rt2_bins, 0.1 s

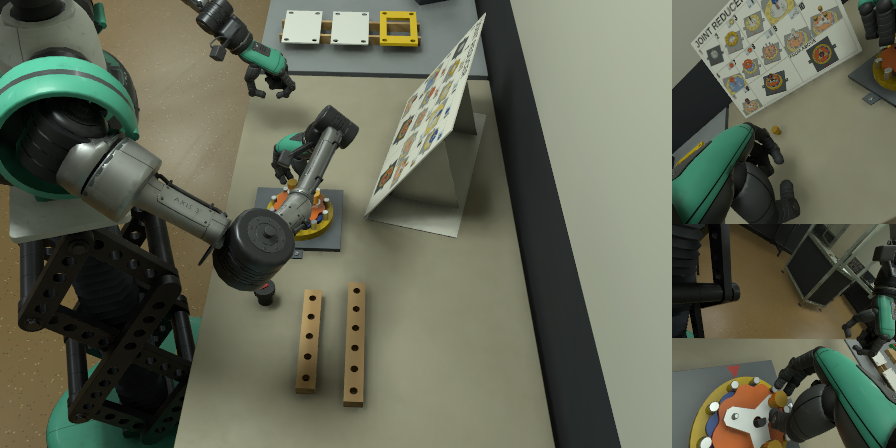R 375 -3 82, -1 2 -100, -44 90 3, 22, tips 15 28 124, 24 65 125, 6 65 126, -10 40 66, -22 39 60. L 396 258 100, 1 0 -100, -94 34 -1, 11, tips 17 -28 106, 17 -66 108, 6 -44 74, -10 -40 66, -21 -39 59. Base. Camera 141 -1041 1051, 21 67 -72, 95 -30 0

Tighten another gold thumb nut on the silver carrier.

0 128 127 128 129 129 170 215 128 128 128 128 126 128 128 127 128 128 128 128 128 128 128 128 128 128 128 128 128 226 128 128 128 128 128 128 128 128 128 128 128 128 128 128 128 128 128 128
